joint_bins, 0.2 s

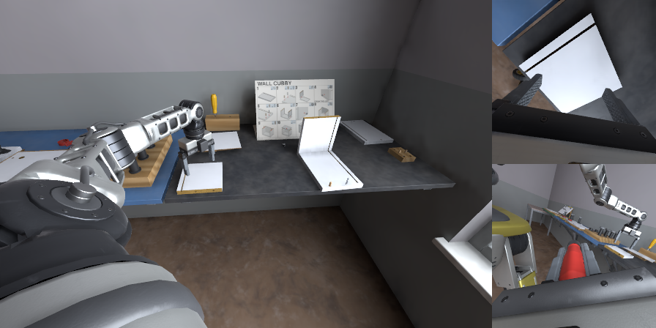R joints 18 41 -69 112 139 -47 38, 181 41 892, -35 93 9, 80 25 54, 27. L joints 43 70 -37 57 74 -88 -104, 401 615 869, 0 0 -100, 99 11 0, 110. Torso joints 409. Base. Head 46 35. Camera 102 63 1299, 57 58 -58, 71 -70 0

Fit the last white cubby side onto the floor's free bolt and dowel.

128 128 128 128 128 128 128 39 120 122 127 120 127 140 124 254 128 128 128 128 128 128
